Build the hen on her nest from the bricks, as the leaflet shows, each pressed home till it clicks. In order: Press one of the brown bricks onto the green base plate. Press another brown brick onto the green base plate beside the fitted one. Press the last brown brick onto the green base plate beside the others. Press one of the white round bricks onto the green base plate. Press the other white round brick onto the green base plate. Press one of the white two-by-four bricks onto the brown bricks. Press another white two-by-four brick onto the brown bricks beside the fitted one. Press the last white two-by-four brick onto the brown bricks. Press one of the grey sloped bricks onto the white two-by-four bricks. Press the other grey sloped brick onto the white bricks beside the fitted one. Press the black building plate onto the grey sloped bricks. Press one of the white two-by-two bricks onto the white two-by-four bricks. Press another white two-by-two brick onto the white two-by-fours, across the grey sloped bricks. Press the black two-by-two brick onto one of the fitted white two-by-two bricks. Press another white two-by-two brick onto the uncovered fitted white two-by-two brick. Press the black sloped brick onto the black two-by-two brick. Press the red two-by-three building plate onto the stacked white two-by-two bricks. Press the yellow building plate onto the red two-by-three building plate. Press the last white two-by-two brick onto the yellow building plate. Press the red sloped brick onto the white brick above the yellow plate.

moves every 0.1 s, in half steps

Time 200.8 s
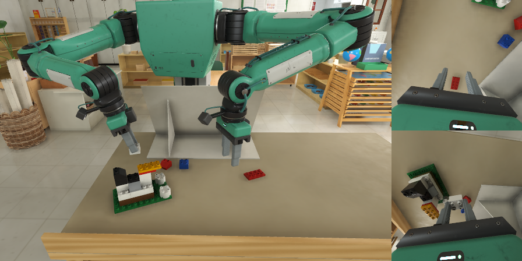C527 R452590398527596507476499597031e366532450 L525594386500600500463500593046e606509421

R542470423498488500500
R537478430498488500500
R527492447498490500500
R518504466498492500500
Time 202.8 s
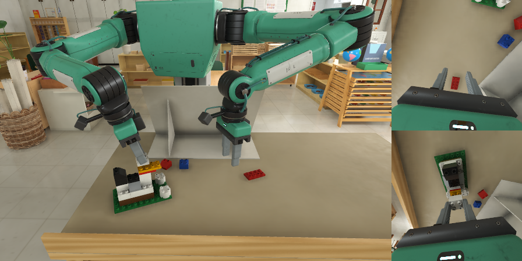C527 R463587378526596510464500593031e383530439 L525594386500600500463500593046e606509421

R500514502
R498508502
R498506504
R498506504
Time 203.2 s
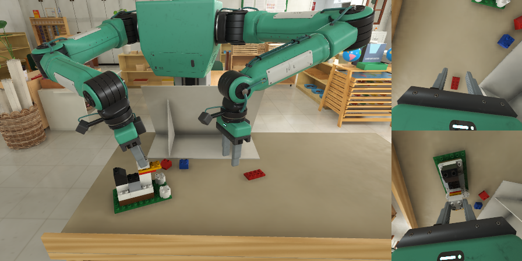C527 R463590378526596510465500594031e383531440 L525594386500600500463500593046e606509421

R500506502
R500504502
R500510502
R501516504
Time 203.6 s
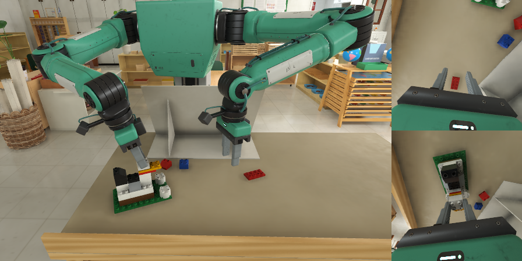C527 R463590378526596510465500594031e384531440 L525594386500600500463500593046e606509421

R501522504
R501522504
R501524504
hold
hold
